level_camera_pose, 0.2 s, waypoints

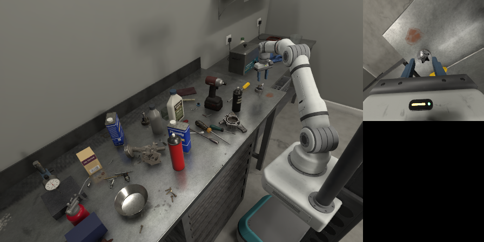R 507 736 1288, 7 100 -4, -96 6 -28, 45. Base. Camera 853, -6 64 77, 100 10 0
R627684572507600496404506472045 B500500500

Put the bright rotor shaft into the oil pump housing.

R628688573507600497404506474045
